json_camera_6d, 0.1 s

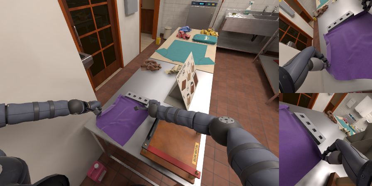R 85 123 826, 3 58 81, 13 -81 57, 0, tips 13 43 125, 20 51 126, 6 45 63, -10 43 56, -22 42 51. L -265 137 744, 0 71 70, -29 67 -68, 0, tips 16 -41 126, 18 -54 126, 6 -45 63, -10 -43 56, -22 -41 51. Base. Head 14 45. Camera 695, 0 -71 -71
{"right": {"position": [0.085, 0.123, 0.826], "rotation": [-0.991, -0.093, 0.098, 0.133, -0.809, 0.573], "gripper": 0.000, "thumb": [0.013, 0.043, 0.125], "index": [0.020, 0.051, 0.126], "middle": [0.006, 0.045, 0.063], "ring": [-0.010, 0.043, 0.056], "little": [-0.022, 0.042, 0.051]}, "left": {"position": [-0.265, 0.137, 0.744], "rotation": [0.958, 0.202, -0.205, -0.288, 0.674, -0.680], "gripper": 0.000, "thumb": [0.016, -0.041, 0.126], "index": [0.018, -0.054, 0.126], "middle": [0.006, -0.045, 0.063], "ring": [-0.010, -0.043, 0.056], "little": [-0.022, -0.041, 0.051]}, "base": [0.000, 0.000, 0.000], "head": [0.245, 0.784]}

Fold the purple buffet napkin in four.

{"right": {"position": [0.085, 0.123, 0.826], "rotation": [-0.991, -0.093, 0.098, 0.133, -0.809, 0.573], "gripper": 0.000, "thumb": [0.016, 0.056, 0.120], "index": [0.019, 0.037, 0.120], "middle": [0.006, 0.045, 0.063], "ring": [-0.011, 0.043, 0.055], "little": [-0.022, 0.042, 0.051]}, "left": {"position": [-0.283, 0.134, 0.751], "rotation": [0.941, 0.238, -0.240, -0.338, 0.663, -0.668], "gripper": 0.000, "thumb": [0.016, -0.056, 0.121], "index": [0.019, -0.039, 0.121], "middle": [0.006, -0.045, 0.063], "ring": [-0.010, -0.043, 0.056], "little": [-0.021, -0.041, 0.051]}, "base": [0.000, 0.000, 0.000], "head": [0.245, 0.784]}
